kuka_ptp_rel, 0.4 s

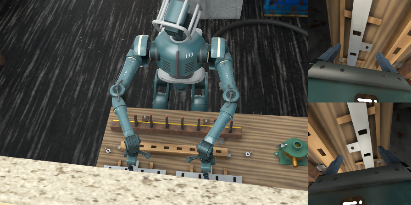R joints 83 16 -89 44 -99 86 -62, 627 -198 77, 1 -9 -100, 100 0 1, 108. L joints 86 15 -98 42 -91 84 -62, 627 191 79, 0 10 -99, -100 0 0, 108. Torso joints 376. Base. Camera 1388 123 1589, -61 -14 -78, -13 99 -7

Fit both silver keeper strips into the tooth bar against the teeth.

R: PTP_REL {A1 -0.83, A2 -0.41, A3 -0.17, A4 -0.91, A5 -0.21, A6 -0.91, A7 -0.37}
L: PTP_REL {A1 -0.84, A2 0.30, A3 -0.18, A4 0.23, A5 -0.29, A6 -0.86, A7 0.07}
